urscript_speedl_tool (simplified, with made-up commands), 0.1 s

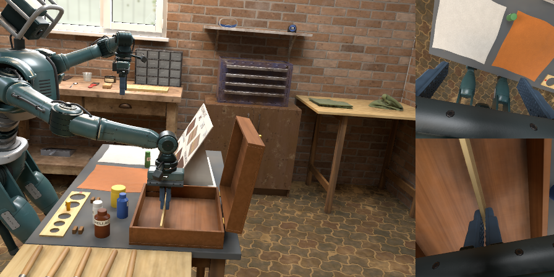R -95 553 1109, 1 100 -1, -100 1 -3, 5. L -339 283 1621, 0 100 0, 14 0 -99, 110. Base. Camera 1404, 2 28 96, 100 -7 0

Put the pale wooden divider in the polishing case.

right: speedl(in_tool([0.000, 0.001, 0.024, 0.00, 0.00, 0.00]), a=5)
right: rq_move(254)
left: speedl(in_tool([0.000, 0.000, 0.000, 0.00, 0.00, 0.00]), a=5)
left: rq_move(0)
set_base([0.000, 0.000, 0.00])
